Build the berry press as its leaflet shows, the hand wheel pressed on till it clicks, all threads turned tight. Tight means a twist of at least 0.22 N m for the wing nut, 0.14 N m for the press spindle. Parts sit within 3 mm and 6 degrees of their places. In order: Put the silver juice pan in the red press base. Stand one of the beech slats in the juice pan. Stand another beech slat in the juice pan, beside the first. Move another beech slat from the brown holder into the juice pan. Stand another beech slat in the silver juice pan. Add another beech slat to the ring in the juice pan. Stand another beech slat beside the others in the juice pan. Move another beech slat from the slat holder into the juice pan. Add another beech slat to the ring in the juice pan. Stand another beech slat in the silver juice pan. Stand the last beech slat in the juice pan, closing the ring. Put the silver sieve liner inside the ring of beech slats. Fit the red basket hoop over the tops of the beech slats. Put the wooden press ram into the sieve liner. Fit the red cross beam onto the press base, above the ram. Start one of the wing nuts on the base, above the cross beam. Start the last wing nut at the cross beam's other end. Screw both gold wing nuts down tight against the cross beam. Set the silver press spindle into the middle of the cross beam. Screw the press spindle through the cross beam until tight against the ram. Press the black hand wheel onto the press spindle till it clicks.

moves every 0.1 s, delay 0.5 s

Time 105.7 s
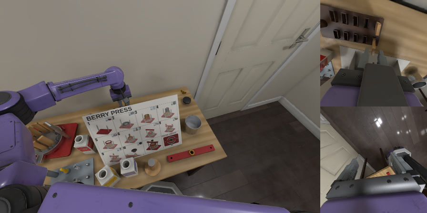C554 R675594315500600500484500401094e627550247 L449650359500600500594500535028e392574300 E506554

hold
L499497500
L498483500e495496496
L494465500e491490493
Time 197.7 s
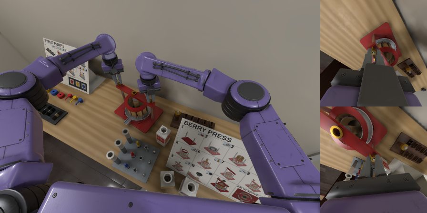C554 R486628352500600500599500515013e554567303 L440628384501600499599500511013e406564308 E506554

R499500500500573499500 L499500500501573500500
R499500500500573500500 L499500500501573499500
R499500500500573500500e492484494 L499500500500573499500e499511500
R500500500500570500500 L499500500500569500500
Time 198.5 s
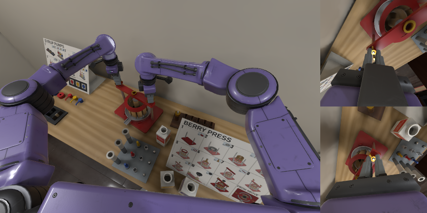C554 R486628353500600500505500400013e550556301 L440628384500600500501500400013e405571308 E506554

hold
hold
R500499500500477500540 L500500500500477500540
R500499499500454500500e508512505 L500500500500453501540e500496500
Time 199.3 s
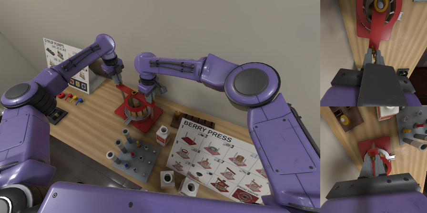C554 R486628353500600500443500418013e548551300 L440628384500600499440500420015e405573308 E506554

R500500500500427500500 L500500500500427500500
R500500500500427500500e506517504 L500499500500427500500e502490499
R500500500500427500500 L500500500500427501500
R500500500500427500500e505518503 L500499499500427501500e502491500
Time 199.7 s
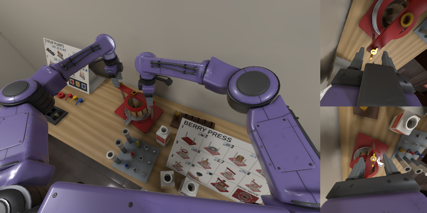C554 R486628352500600500510500401053e551555301 L440628384500600499507499400054e405571308 E506554

R500500500501427500500 L500500500500427501500
R500500500501427500500e504517502 L500499499500427500500
R500500500500427500500 L500500500500427500500
R500500500500435500460 L500499500500435500460e502493500
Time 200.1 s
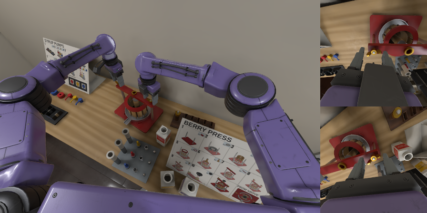C554 R486628352500600500581500441053e553561302 L440628384500600500579499438054e405567308 E506554

R501500500500474500500 L500500500500474500500
R501500500500519500500e500497500 L500500500500519500500
R500500500500554500500 L500500500500554499500
R499500500500569500500e498486498 L500500500500569499500
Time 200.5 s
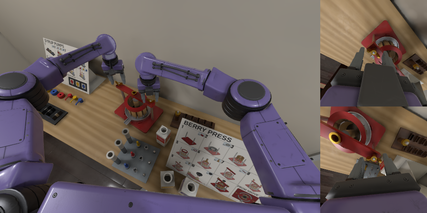C554 R486628352500600500598500521053e554566303 L440628384500600499599500517054e406564308 E506554

R500500500500572500497 L500500500500572499497
R500499500500573500500e498485498 L500500499500573500500e498512500
R500499499500573500500 L500500499500573500500
R499499499500573500500 L499500499500573500500
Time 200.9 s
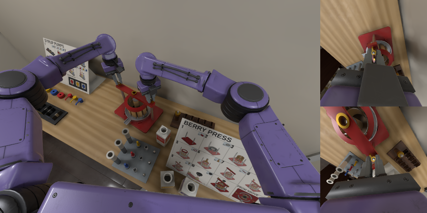C554 R486628353500600500590500543014e554569303 L440628384500600499592500540014e406563308 E506554

R499499499500573500500e495484497 L499500500500573499500e499511499
R499500500500573500500 L499500500500573499500
R500500500500574500503 L499500500500573499500e498513499
R500500500500573500500 L499500500501573500500
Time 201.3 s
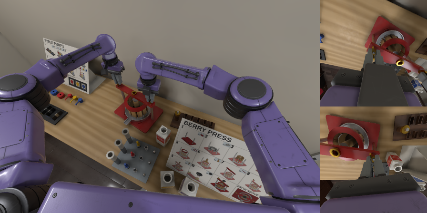C554 R486628353500600500593500464011e553564303 L440628384500600499592499460011e406566308 E506554

R500500500500573500500e492484495 L499501500501573499500
R500500500500565500497 L500501500500566499500
R500500500500527500500 L500501500500527500503
R500499500500482500540e502506503 L500500500500482501540e501499500
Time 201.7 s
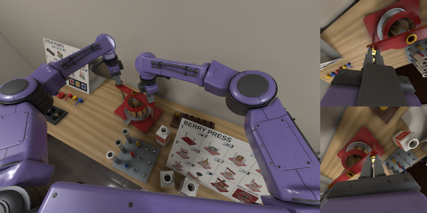C554 R486628352500600500535500406011e552559302 L440628384500600499532499405011e405569308 E506554

R500499500500446500540 L500500500500446501540
R501500500500431500522 L500499500500431501500
R501500500500428500500e508518505 L501500500500428500500e500490500
R501500500500427500500 L501500500500427500500
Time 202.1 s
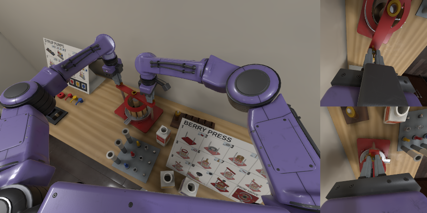C554 R486628353500600500458500409012e549553300 L440628384501600499455499411011e405573308 E506554

R500500500500427500500 L500500500500427500500e501493501
R500500500501427500500 L500499500500427501500
R500500500501427500500e506517503 L500500500500427501500
R500500500501427500500 L501500500500427501500
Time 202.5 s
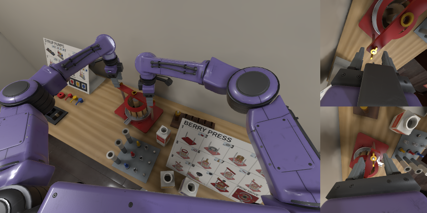C554 R486628353500600500510500401054e551556301 L440628384500600499507499400054e405571308 E506554

R500500500500427500500 L500499499500427500500e502489501
R500500500500427500500e502519502 L500499500500427500500
R500500500500427500500 L499499499500427500500e502491501
R500500500500435500460 L500500500500435500460
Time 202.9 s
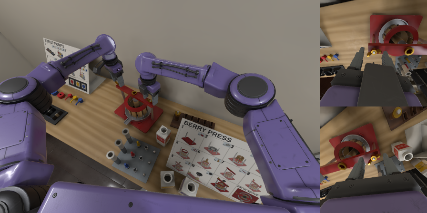C554 R486629353500600500581500441054e553561302 L440628384500600499579500438054e405568308 E506554

R501500500500474500460 L500500500500473500460
R501500500500519500473 L501500500500518500460e499505500
R500500500500554500500 L501500500500554499488
R500500500500569500500e498484499 L500500500500569499500
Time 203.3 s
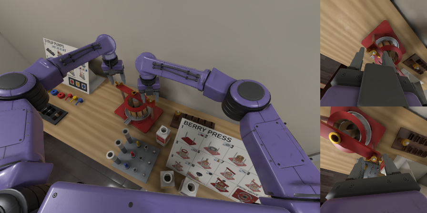C554 R486628352500600500598500521054e554567303 L440628384500600499599500517054e406564308 E506554

R500500500500573500500 L500500500500573499500
R500500499500573500500e497485498 L500500499500573500500e497511501
R500500499500573500500 L500500499500573500500
R499500499500573500500e495485498 L499500499500573500500
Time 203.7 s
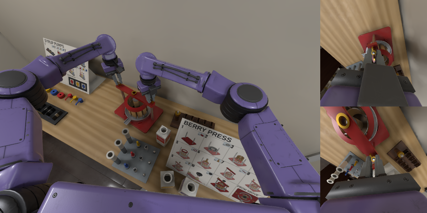C554 R486628353500600500590500543013e554570303 L440628384500600499592500540013e406562308 E506554

R499499500500573499500 L499500500500573499500
R499499500500573499500e492485496 L499500500500573499500e498512500
R500499500500573500500 L499500500500573499500
R500500500500573500500 L499500500501573499500
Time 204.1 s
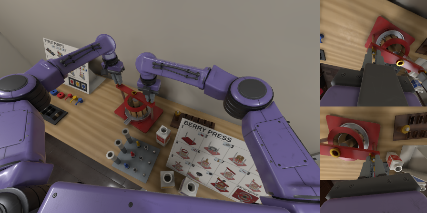C554 R486628353500600500593500463013e554564303 L440628384500600499592499460013e406566308 E506554

R500500500500573500500e492484495 L500500500501573499500e499511499
R500500500500569500500 L500500500501570500500
R500500500500550500500 L500500500500550500500
R500499500500528500500 L500500500500528500500
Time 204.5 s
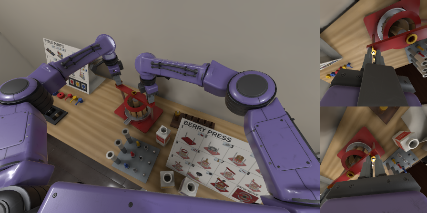C554 R486629353500600500535500406013e551559302 L440628384500600499532499405013e405569308 E506554

hold
hold
hold
hold
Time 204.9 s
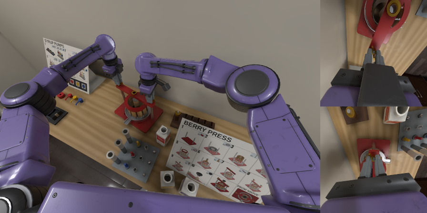C554 R486629353500600500456500410013e549553300 L440628384500600499453500412013e405573308 E506554

hold
hold
R501499499
hold
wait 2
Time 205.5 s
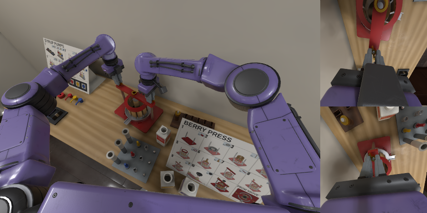C554 R486628353500600500443500418013e548552300 L440628384500600499440500420013e405573308 E506554

R500500499500476500540 L500500500500477500540
R500500499500453500540e507512505 L500500500500453501540e500496500
R500500499500434500537 L500500500500434501521
R500500500500429500500 L500500500500429501500
R501500501500428500500e508518505 L500500500500428501500e500491500
R501500500500427500500 L500500500500427500500
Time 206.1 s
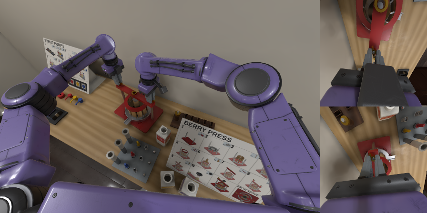C554 R487628352500600500443500418013e549551300 L440628384500600499440500420018e405573308 E506554

R500499500500427500500e507519504 L500499500500427500500
R500499500501427500500 L500499500500427500500
R500500500501427500500 L501499500500427501500e502491500
R500500500500427500500 L500499500500427501500
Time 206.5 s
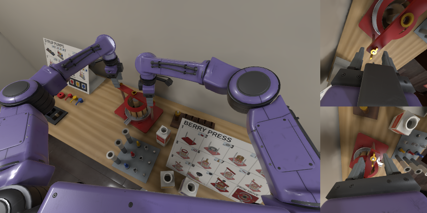C554 R487628352500600500510500401054e551556301 L440628384500600499507499400054e405571308 E506554

R500501499500427500500e504518502 L500500500500427501500
R500500500500427500500 L499500500500427500500
R500500500500427500500e504519501 L500500499500427500500e502491500
R501500500500435500460 L500499500500434500460
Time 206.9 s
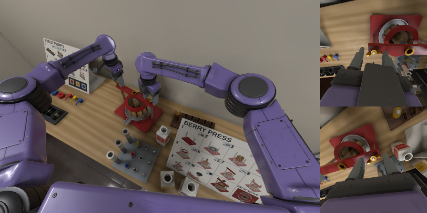C554 R487628352500600500581500441054e553561303 L440628384500600500578499438054e405568308 E506554

R501500500500474500460 L501499500500473500460
R501500500500519500470e500496500 L500500500500518500470
R500500500500554500500 L500500499500554500500
R500500500500569500500e498486499 L500500499500569499500e495513499
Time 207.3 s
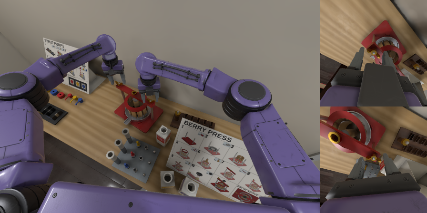C554 R487628352500600500598500521054e554567303 L440628384500600500599500517054e406564308 E506554

R500500500500573500500 L500500499500573499500
R500500500500573500500e498485498 L500500499500573499500
R500500500500573500500 L499500500500573500500
R500500500500573499500 L499500500500573500500e499511500
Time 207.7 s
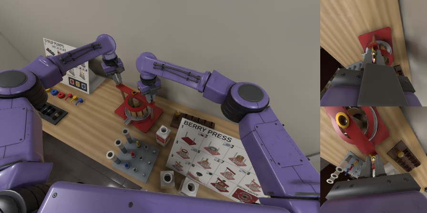C554 R487628352500600500590500543013e555569303 L440628384500600500592500540013e407562308 E506554

R500499500500573499500 L499500500500573500500
R501499500500573499500e495484496 L500500500500573500500e499513500
R501499500500573500500 L500500500500573500500
R501500499500573500500 L500501500501574499500
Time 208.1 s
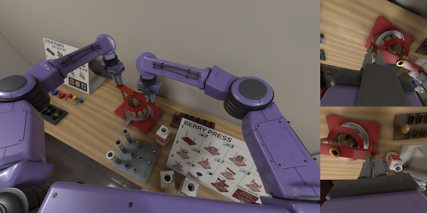C554 R487628352499600500593500463013e554564303 L440628384501600499592499460013e406566308 E506554

R500500499500573500500e492484495 L500501500500574499500e499511499
R500500499500566500500 L500500500500566499500
R500500500500527500500 L500500500500527500500
R500500500500482500540 L500500500500481500540e500497500
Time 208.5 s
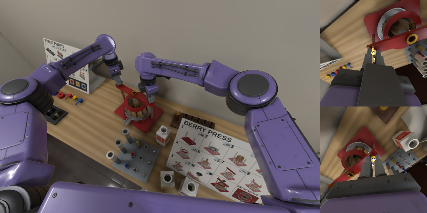C554 R487628352500600500535500406013e552559302 L440628384500600499532499405013e405569308 E506554

R500500499500446500540e508514505 L500500500501446501500
R500500500500431500540 L500500500500431501500
R501500500500427500540 L501500500500428501500e500490499
R500500500500427500540 L501500500500427500500
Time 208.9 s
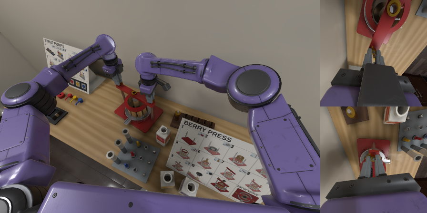C554 R487628352500600500458500409013e550553300 L440628384500600499454499411013e405573308 E506554

R500500500500427500521e506518504 L500499500500427500500e500492499
R500499500500427500500 L500499500500427500500
R500499500500427500500e504518503 L500499500500427501500
R500500500501427500500 L500500500500427501500
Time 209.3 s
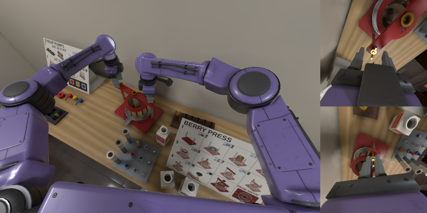C554 R487628352500600500510500401018e551556301 L440629384500600499507499400053e405571308 E506554

R500501500501427500500e504518502 L500500500500427501500e502491500
R501500500501427500500 L500500500500427500500
R500500500500427500500e502517501 L500500499500427500500
R500500500500435500460 L500499500500434500460
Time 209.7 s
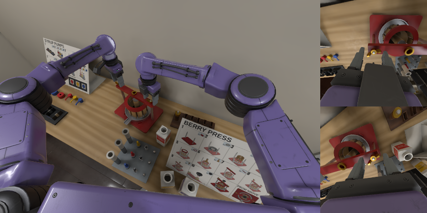C554 R487628352500600500581500441054e553562303 L440629384500600499579499438053e405568308 E506554

R500500500500474500460 L500499499500473500500
R500500500500519500460e500497500 L500499500500518500500e499503500
R501500499500554500500 L501500499500555500500
R500500499500568500500e498487499 L500500499500569499497e496512500
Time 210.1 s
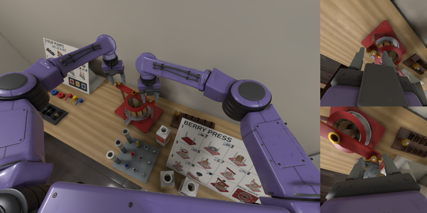C554 R487628352500600500598500521054e554567303 L440628384500600500599500517053e406565308 E506554

R500500499500572500500 L500500499500573499500
R500500500500573500500e497485498 L500500500500573499500e497513499
R500499500500573500497 L499500500500573500500
R500499500500573500500 L499500500500573500500e498513499
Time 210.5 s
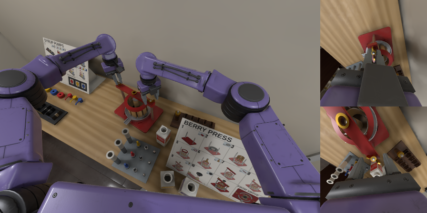C554 R487628352500600500590500543046e555569303 L440628384500600499592500540014e407562308 E506554

R500499500500573500500 L499500500500573500500
R500500500500573500500e494485497 L499500500500573500500
R501500499500573500500 L500500500500573499503e499511500
R501500499500573500500 L500500500500573499500
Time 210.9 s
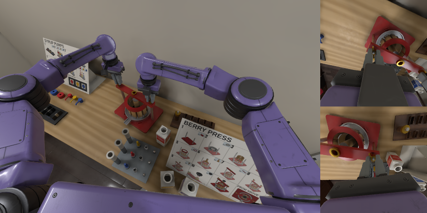C554 R486629352500600500593500464012e554564303 L440628384501600499592499460011e406566308 E506554

R500500499499573500500 L500501500500573499500
R500500500499570500500e490486495 L500501500501570499500e498510499
R500499500500550500500 L500500500501550500500
R500499500500528500500 L500500500501528500500
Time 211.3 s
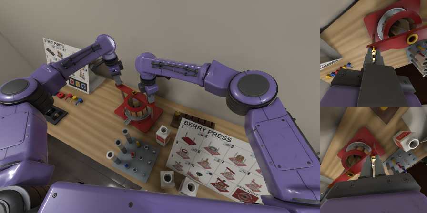C554 R486628352500600500535500406012e552559302 L440628384500600499532499405012e405570308 E506554

L500500500500510500497
L500500500500502500508
hold
hold
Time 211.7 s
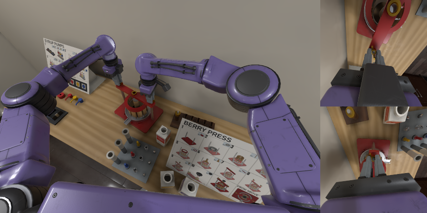C554 R487629353500600500456500410012e550554301 L440629384500600499453499412014e405573308 E506554

hold
hold
hold
R500500499500477500540 L501500500500477500540
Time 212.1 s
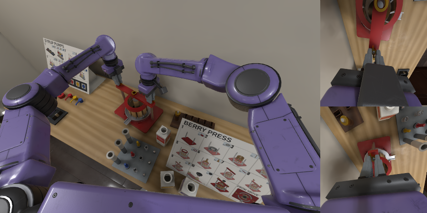C554 R487629352500600500443500418012e549552300 L440629384500600499440499420012e405574308 E506554

R500500499500453500540 L501500500500454500540e501495501
R500500499500434500531 L500499500500434500533
R501500500500429500500e509517505 L500500499500429501500e499492501
R501500501500428500500 L500499500500427501500
R501500500500427500500e508519505 L500500499500427501500e501492500
R500500500500427500500 L500499500500427500500
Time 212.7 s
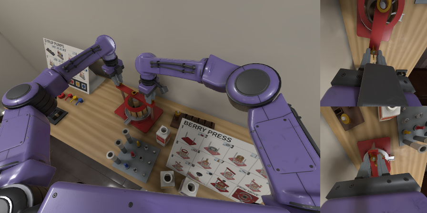C554 R487629352500600500452500412038e549553300 L440629384500600499449500414036e405574308 E506554

R500500500501427500500e506519504 L500500500500427500500
R500500500501427500500 L500500500500427500500
R500500500501427500500 L500500500500427500500e502491501
R500500500500427500500 L500499500500427500500
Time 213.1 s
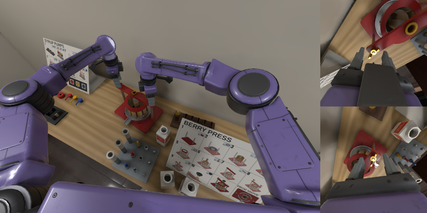C554 R487628352500600500530500405054e552557302 L440629384500600499527500404054e405571308 E506554

R500500500500427500500e504518501 L500499499500427500500
R500500500500427500500 L500500499499427500500
R501500500500435500460 L500500500499435501460e504492500
R500500500500474500460 L500500500500473500500
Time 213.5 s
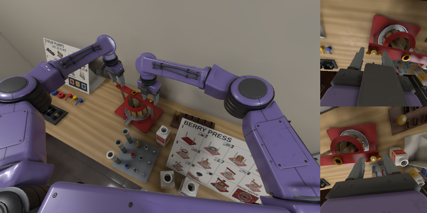C554 R487628352500600500591500459054e554563303 L440629384500600500590500456054e405567308 E506554

R500500500500519500460e499497500 L500500500500518500500
R500500499500554500500 L500500499500554500500
R500500499500568500500e499487499 L500500500500569500500e498512501
R500500499500572500500 L500500500500573500497
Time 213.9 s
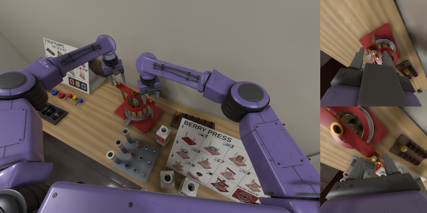C554 R487628352500600500591500540054e555569303 L440629384501600499593500537049e406564308 E506554

R500500500500573500500 L500500500500573499509
R500500500500574500500e496484498 L499500500500573499500e498511500
R500500500500574500500 L499500499500573499500
R500500500500573500500 L499500500500573500500e498512499
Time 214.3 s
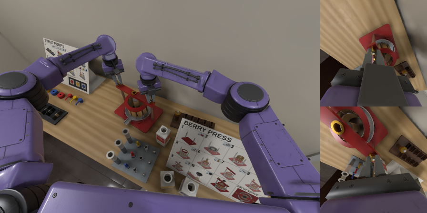C554 R487629352500600500597500525013e555569303 L440629384500600499598500521014e406564308 E506554

R501500500500573499500 L500500500500573500500
R501499500500573499500e493484496 L500500500500573500500
R501499500500573500500 L500500500500573499500
R500499500500573500500e496489496 L500500500501573499500e499512499
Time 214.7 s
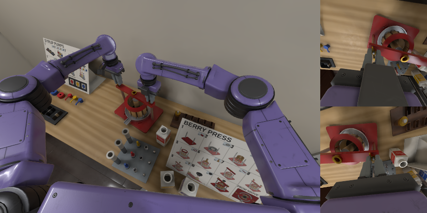C554 R486629352500600500583500445013e554563303 L440629384501600499581499442013e406567308 E506554

R500500499500565500500 L500500500501566499500
R500500499499527500500 L500500500501527500500
R500500499500482500540 L500500500500482500540e500498500
R500500499500446500540 L500500500500446501540
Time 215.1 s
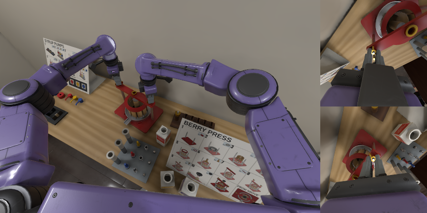C554 R487629352500600500515500401013e552558302 L440629384500600499512499401013e405571308 E506554

R500500500500431500527 L501500500500431500533e500492500
R501500500500427500500 L500500500500428501500
R500500500500427500500 L500500500500427500500e500493500
R500500500500427500500 L500500500500427500500
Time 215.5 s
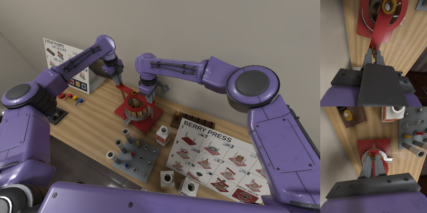C554 R487629352500600500457500410013e550554301 L440629384500600500454500411013e405574308 E506554

R500500500500427500500e505518503 L500500500500427500500
R501500500500427500500 L500499500499427501500
R501500500500427500500 L500499499499427501500
R500500500500427500500e504517502 L501499500500427500500e502490500
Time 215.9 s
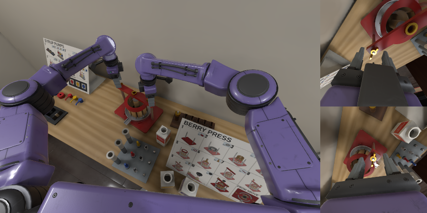C554 R487629352500600500531500405054e552558302 L440629384500600500527500404054e405571308 E506554

R500500500500427500500 L500500499500427500500
R500500500500428500500e502517501 L500500500500427500500
R500500500501434500460 L499500500500433501460
R500500500500465500460 L500500500500464500460
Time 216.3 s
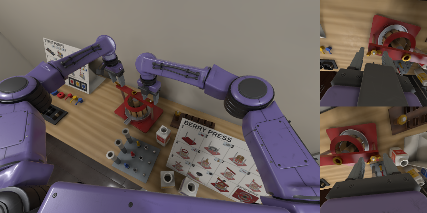C554 R487629352500600500591500459054e554563303 L440629384500600499590500456054e405568308 E506554

R500499500500502500467e500502500 L500499500500502500464
R500500499500538500500 L501499499500539499500e497508500
R500500500500559500500 L500499499500560499500
R500500500500569500500 L500500499500569500500
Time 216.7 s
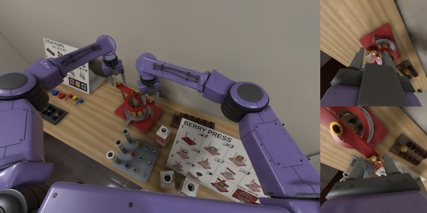C554 R487629352500600500592500540054e554569303 L440629384500600499593500537054e406564308 E506554

R500500500500573500500 L500500499500572500500e497512499
R500499500500573500500 L500500499500573500497
R500499500500573500500e497484498 L500500500500573499509
R500499500500573500500 L499500500500573499500
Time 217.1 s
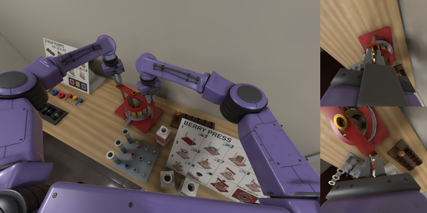C554 R487629352500600500592500539013e555570303 L440629384501600499593500535014e406563308 E506554

R500500499500572500500 L499500500500572499500e498512499
R500500499500564499500 L499500500501565500500
R500500499500555499500 L499501500501555500500
R500499500500546499500e496491497 L500500500501545500500
